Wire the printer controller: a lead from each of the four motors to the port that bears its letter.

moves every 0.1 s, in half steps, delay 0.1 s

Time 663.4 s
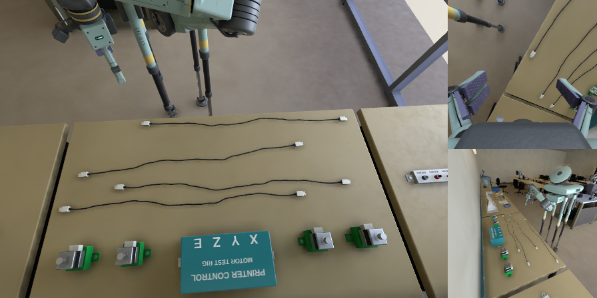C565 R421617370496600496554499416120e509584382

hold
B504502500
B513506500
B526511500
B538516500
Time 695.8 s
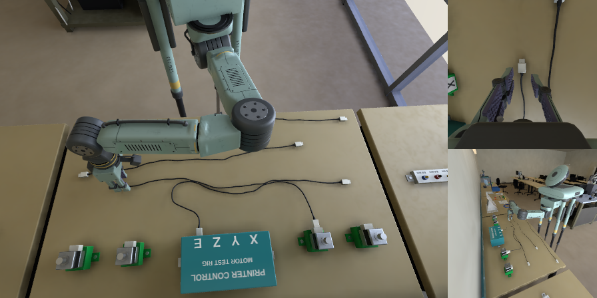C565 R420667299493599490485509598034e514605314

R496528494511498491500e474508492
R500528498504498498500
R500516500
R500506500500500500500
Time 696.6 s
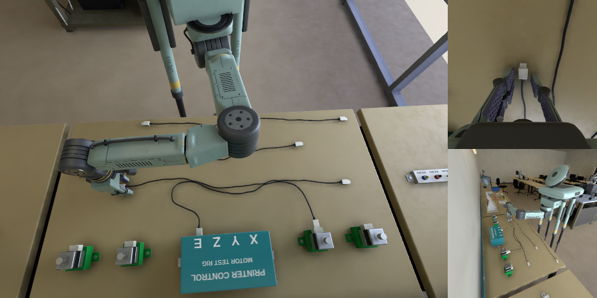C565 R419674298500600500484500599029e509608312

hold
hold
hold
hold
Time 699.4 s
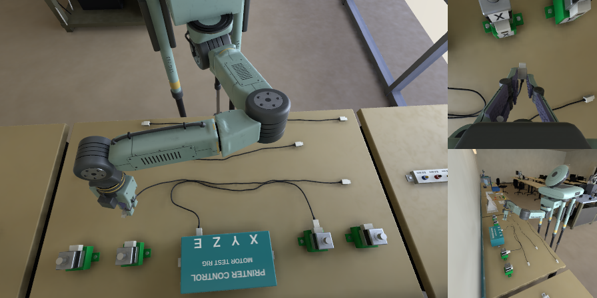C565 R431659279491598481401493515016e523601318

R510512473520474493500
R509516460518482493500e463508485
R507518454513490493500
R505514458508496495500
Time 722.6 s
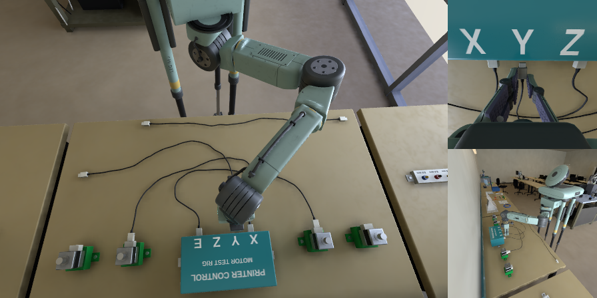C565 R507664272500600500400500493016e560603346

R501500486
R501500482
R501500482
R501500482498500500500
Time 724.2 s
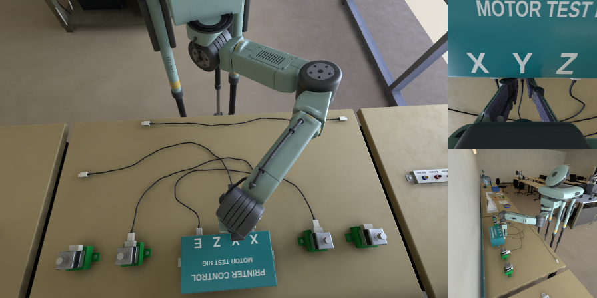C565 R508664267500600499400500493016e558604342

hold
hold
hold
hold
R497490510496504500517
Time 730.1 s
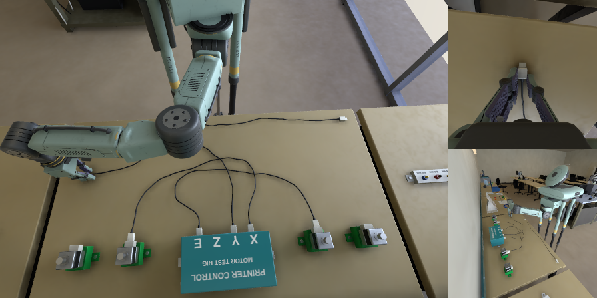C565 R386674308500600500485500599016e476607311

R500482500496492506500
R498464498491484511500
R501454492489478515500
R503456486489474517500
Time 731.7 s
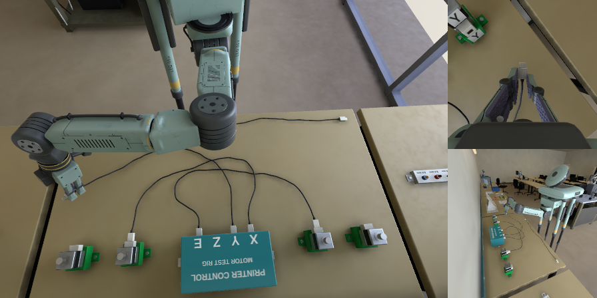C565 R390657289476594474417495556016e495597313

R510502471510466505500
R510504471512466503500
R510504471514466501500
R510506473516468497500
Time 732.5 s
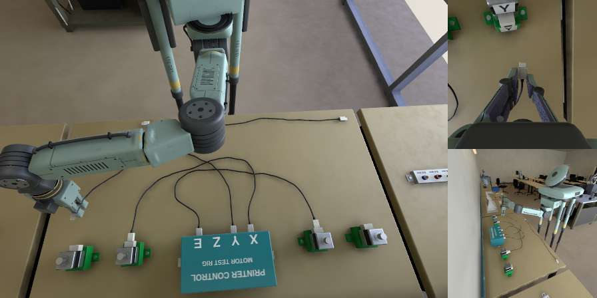C565 R394659278488598484401490512016e489600312

R506512464517480489500
R507516456515486491500
R505518454511492493500
R505514460506496494500
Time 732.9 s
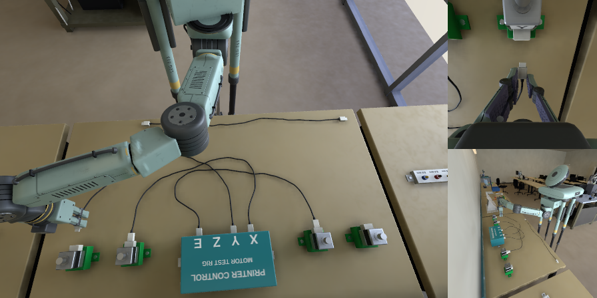C565 R396662269498600498400498494016e479604311

R502508476
hold
hold
hold
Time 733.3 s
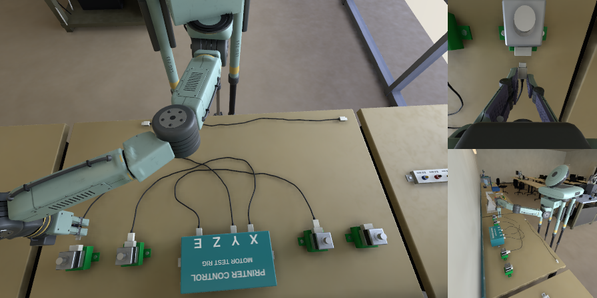C565 R396664265500600500400500493016e474607312

R501500492
R501500486
R501500484
R501498482
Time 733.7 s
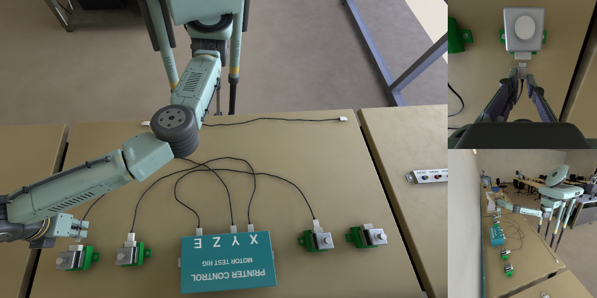C565 R397664263500600500400500493016e473607312

R501500482
R499500480496500500500
R502500476
R502500472494500500500e488494503
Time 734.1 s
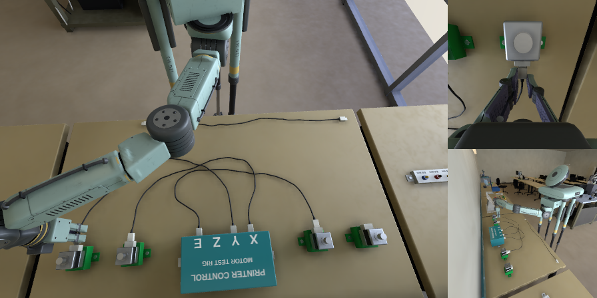C565 R397664260500600500400500493016e471608312

hold
hold
R503500492496500502500
R502500500498500502500
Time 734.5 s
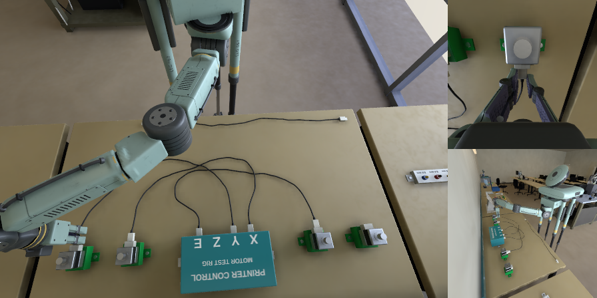C565 R397664259501600500400501493016e469608313

R502500502
hold
R502498502
hold
R502498502502500498511
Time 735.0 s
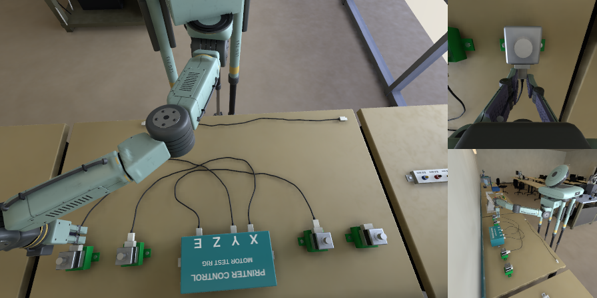C565 R397664259500600499400500493016e471607312

hold
R502500502500500500500
hold
R500498502498502500517
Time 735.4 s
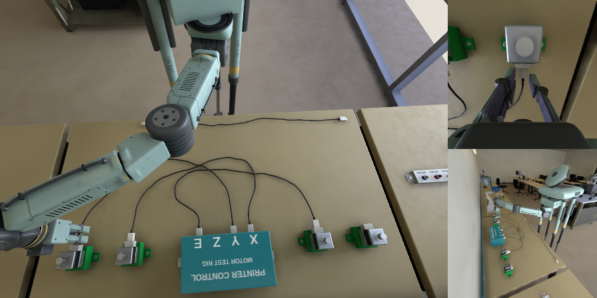C565 R397664260500600500400500493027e470607312

R499480516494506504500
R500464534487514509500
R508464553483522511500e582462498
R518476565483528511500e592462502
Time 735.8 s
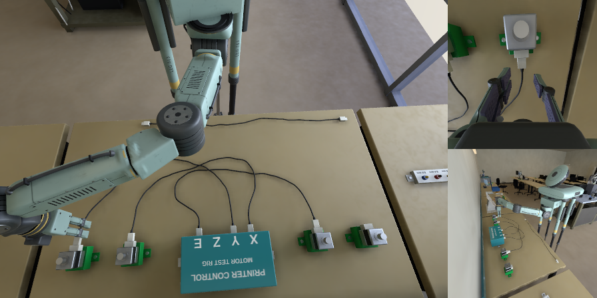C565 R397659265496600493400496501044e477604312

R523486574483532509500
R527494578483534507500
R529498580486534503500
R529498580486534501500
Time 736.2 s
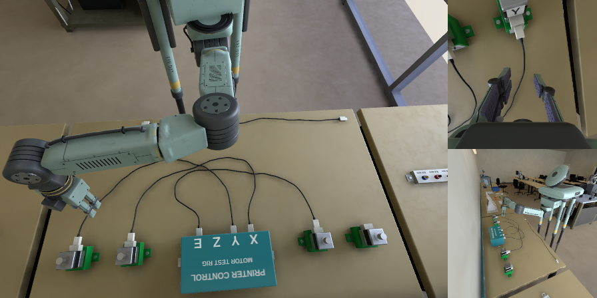C565 R402656281487597482404492525044e496598313

R529498582488536501500e557482516
R530502584492536497500e549484515
R531502580494536494500e538500509
R529504578499536492500e528528498
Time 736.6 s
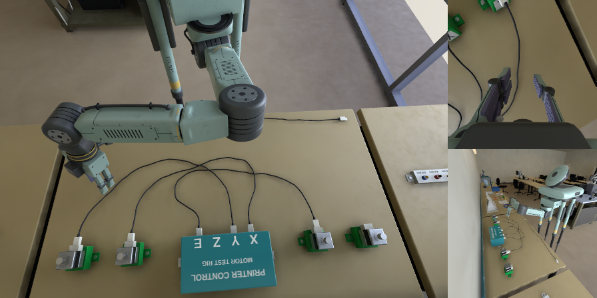C565 R409656299482596477414496550044e509594316

R529506578503536488500e520528495
R527508574505536486500e510508501
R527510576505536486500e508502503
R527510574505536486500e506504500
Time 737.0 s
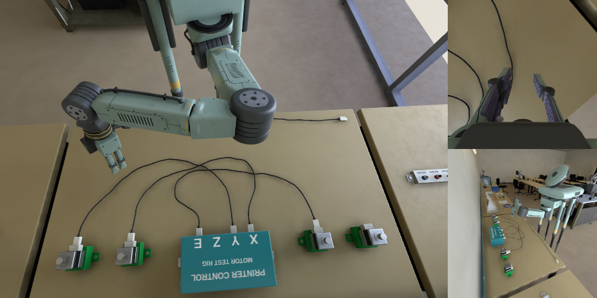C565 R415658315484597482431502572044e515597316

R527508572507534486500e500500500
R527508574507534486500
R527508576507536488500
R527508576507536488500
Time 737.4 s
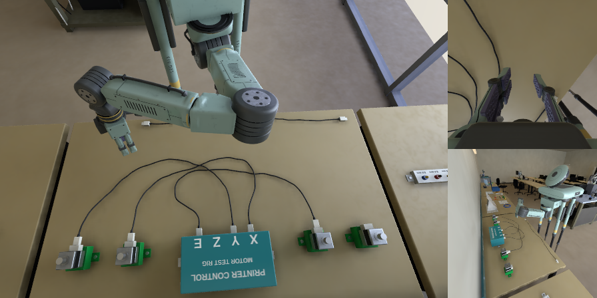C565 R421659332490599489452505588044e515597316

R527508574507536488500
R527510572507536490500
R527508572507536490500e488504495
R525508572507534490500e482498495
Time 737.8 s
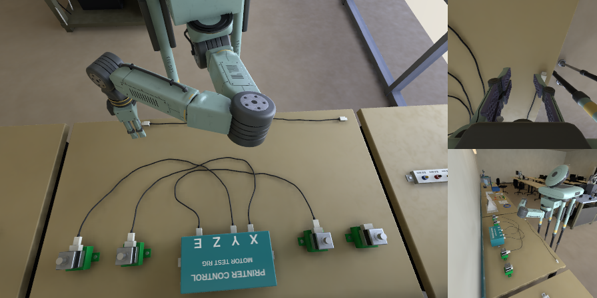C565 R427661348495600496478503597044e514599315

R520506557507528492500
R515504541504520494500
R508502523504510496500
R503502508502504498500
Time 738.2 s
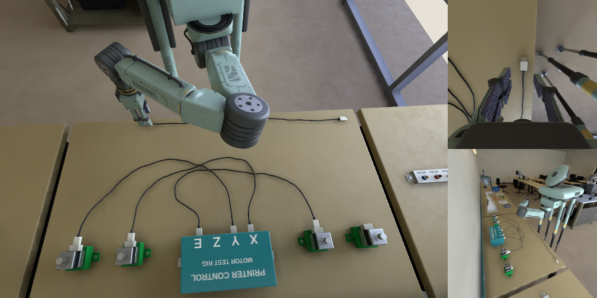C565 R431662359500600499497501600044e511599314

hold
hold
R498520498500500500490
R496540498
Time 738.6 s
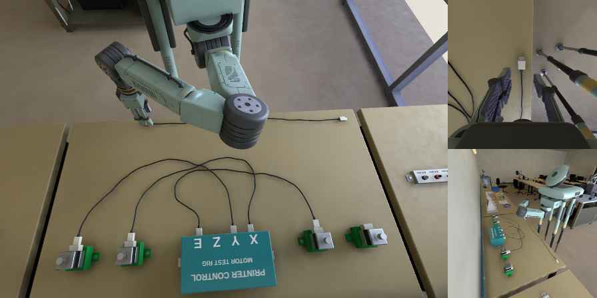C565 R432663359500600500497500600044e510600314

R496542498
R498534498
R500528498
R500524500500502500500
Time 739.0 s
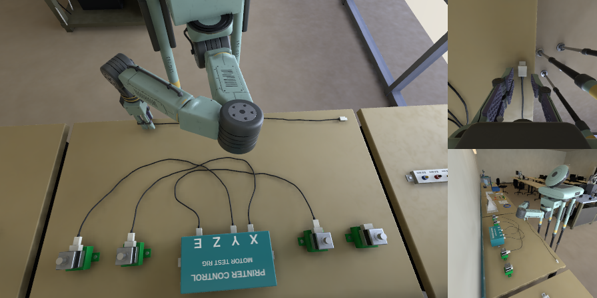C565 R431672359500600500498500600034e509604313

hold
R500504500
R500504500500500500466
hold
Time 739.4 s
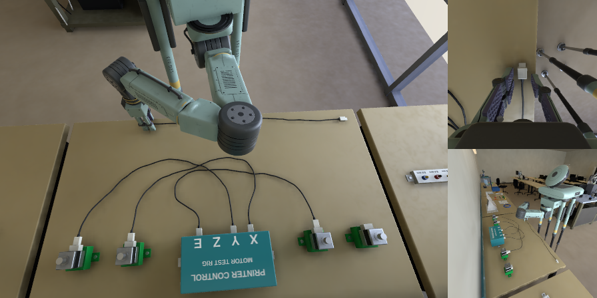C565 R431674359500600500498500600034e508605312

hold
hold
hold
R500502500
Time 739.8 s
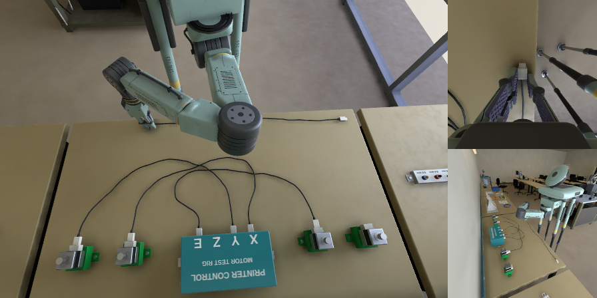C565 R431674359500600500498500600017e508605312

hold
hold
hold
hold
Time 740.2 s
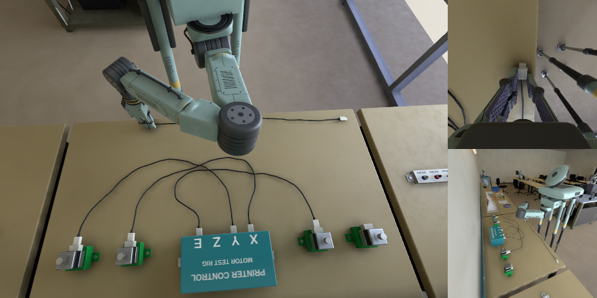C565 R431674359500600500498500600016e508605312

R502478498500490502500
R507456490498478504500e525470514
R522446473496470506500
R535452454495466508500
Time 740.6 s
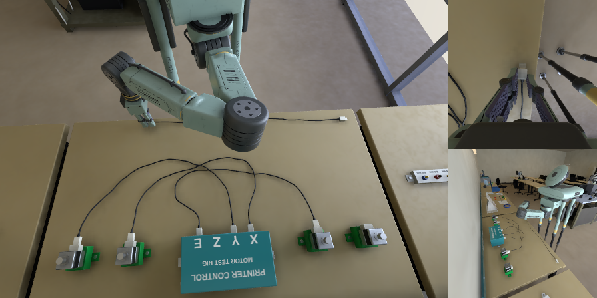C565 R432668357498600498488501599016e511602314

R546460439493464508500
R553468433491464507500
R555472432489466507500
R555474432489466507500e586498556
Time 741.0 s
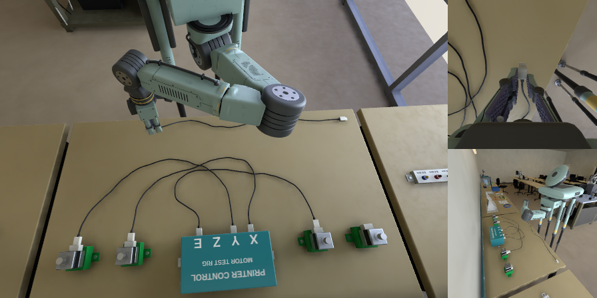C565 R442659344493599492462505592016e531600322

R553480433492464505500e577498553
R550486435492464505500e563500550
R550492435492464505500
R550494437492464505500
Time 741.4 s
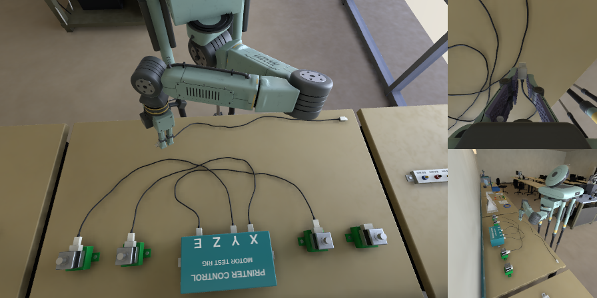C565 R454655329491598484438507578016e548601334

R550498435492464503500
R552500435492462503500
R552500437494462506500
R550500437494464506500e530502536
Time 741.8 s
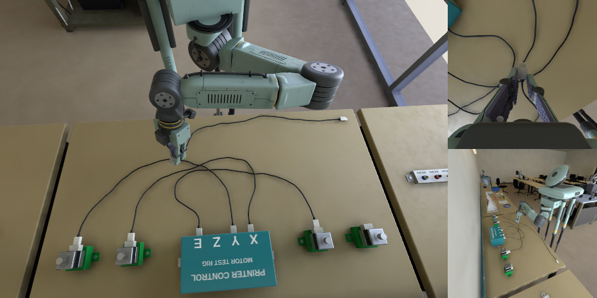C565 R465655316493597476419508558016e558603343

R552502435498464504500
R552504435500464504500
R552508435504464504500
R552512435508464503500
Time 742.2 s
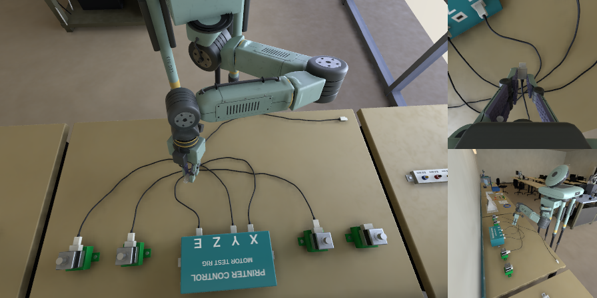C565 R477655302496597474406505533016e563605349

R550514439514466501500e498502496
R548514441518468501500e495502490
R548514441518468501500e489504483
R544518443518470501500e487508479
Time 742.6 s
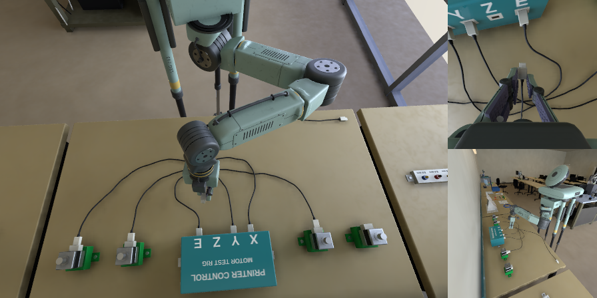C565 R486658290499599483401501512016e563607348

R536518440516478501500e482508473
R524518443514486501500e476510466
R513516449510492501500e474510466
R505514458506498500500e476508470
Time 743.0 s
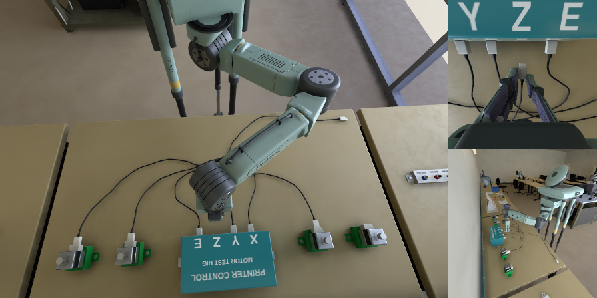C565 R495662276500600498400500494016e559609342

R502508474504500498500e485502483
hold
hold
hold
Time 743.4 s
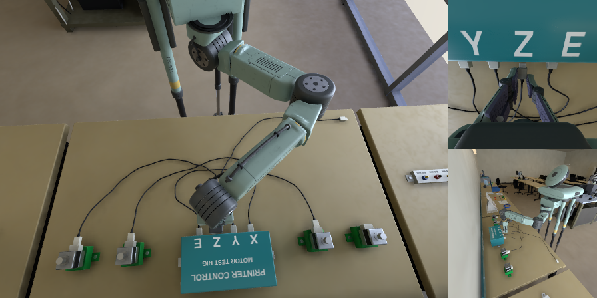C565 R495664271500600500400500493016e555610338

R498500494
R499500486
R501500482
R501500482
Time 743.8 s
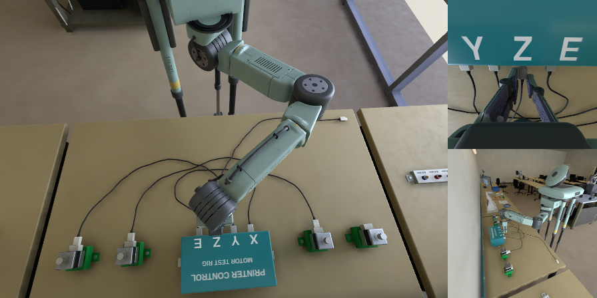C565 R495664269500600500400500493016e554610337

R501500482498500500500
R501500480496500500500
R502500476494500500500
R502500472492500499500
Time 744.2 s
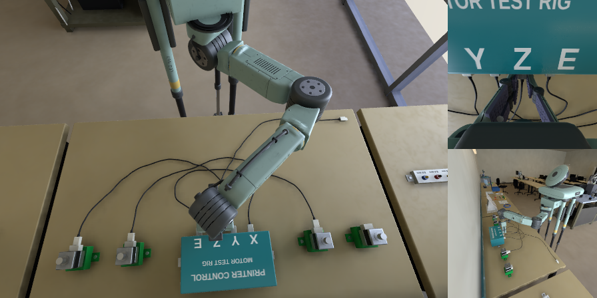C565 R495664267500600501400500494016e553610336

R502500474
hold
R501500492496500502500
R500500502498500502500
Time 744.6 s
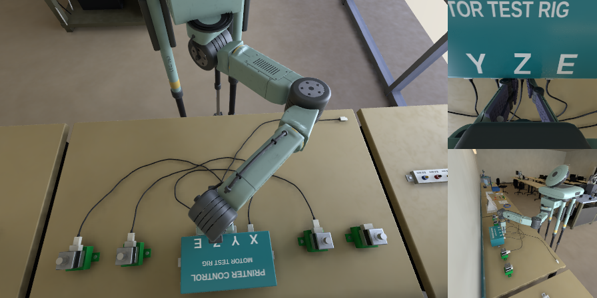C565 R495664266501600500400501493016e552611335

R500500504
hold
hold
R500498502502500500511
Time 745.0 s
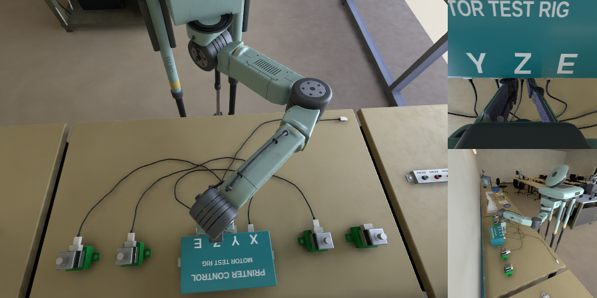C565 R495664266500600499400500493016e553611335

hold
hold
hold
hold
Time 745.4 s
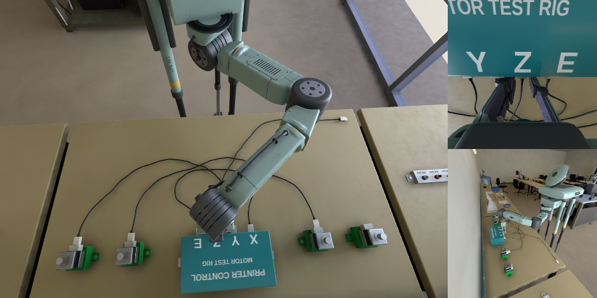C565 R495664266500600500400500493027e553611335

hold
R501490510496496500517
R504472526488490499500e524474532
R523462544482482499500
R548470559482476501500
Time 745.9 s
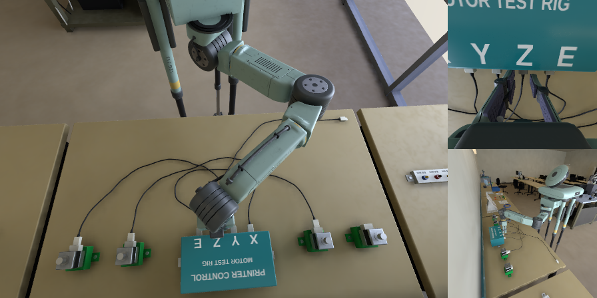C565 R496661269500600496401500490031e555608339

R570484567482472501500
R583492570484470499500e565498609
R584496568488472499500e553498608
R585498570488472497500e548502616
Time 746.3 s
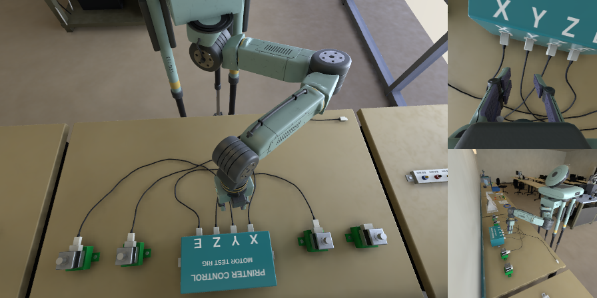C565 R509656282503598482404498471044e569606359

R585498570488472497500e536504615
R586500568490470497500e528504614
R584500568494470498500e521508610
R585502570494470498500e511508609
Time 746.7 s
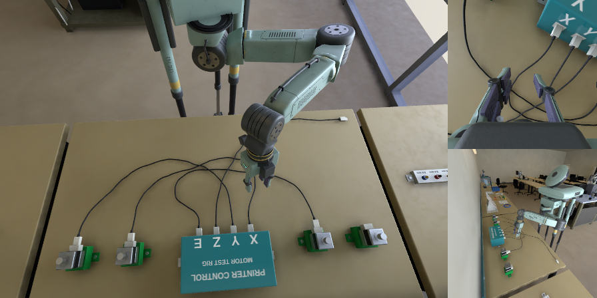C565 R525656296508596475412496453044e577607384

R587504570496470498500e505510611
R586504568498468498500e497510600
R584506568500468498500e492510594
R585508570500468498500e486510593
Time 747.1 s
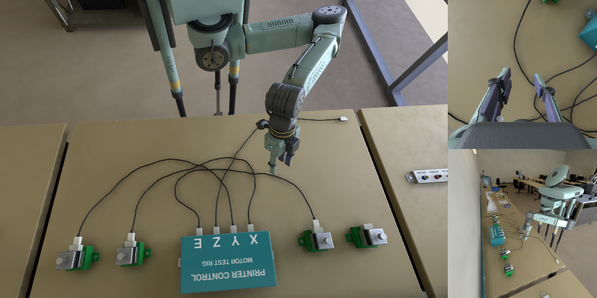C565 R544656311516595473424494435044e579610408

R583508570500468500500e480508587
R583508570500468500500
R586508568500466500500
R585508570500466500500
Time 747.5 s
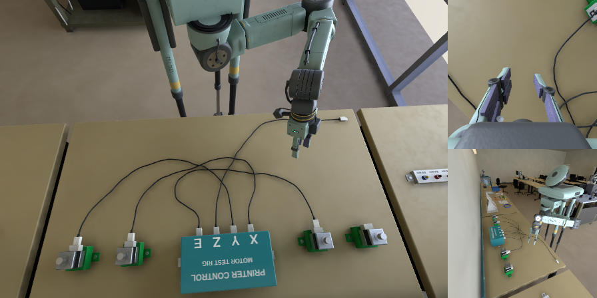C565 R565658328523595478445493417044e575612428

R583508570500468500500e472510564
R585506570500468500500e470504562
R584506568500468498500e473504550
R585508570498468498500e471508548
